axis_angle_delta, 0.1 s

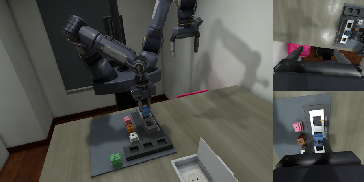R 466 -7 115, 0 0 -100, 4 100 0, 31. L 420 237 340, 0 0 -100, 0 -100 0, 110. Base. Camera 1164 -209 586, -86 21 -46, 29 95 -11

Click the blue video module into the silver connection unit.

right position: -0.1 0.0 -0.2; rotation: 0.29 0.13 -0.95 0.2; gripper: 0.0
left rotation: 0.30 -0.95 -0.04 0.1
base: 0.0 0.0 0.0
